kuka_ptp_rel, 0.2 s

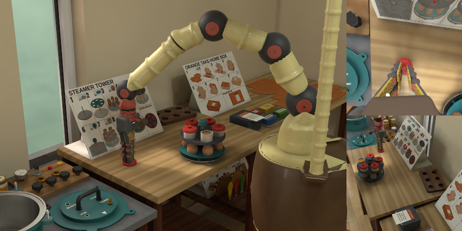R joints -4 31 29 74 0 46 24, 690 51 33, -1 0 -100, -34 -94 0, 13. Torso joints 226. Base. Camera 75 1824 928, 22 -91 -36, -97 -24 0

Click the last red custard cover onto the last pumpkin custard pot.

PTP_REL {A1 -0.05, A2 -0.89, A3 -0.33, A4 0.35, A5 -0.01, A6 0.86, A7 0.05}
GRIP(6.6)
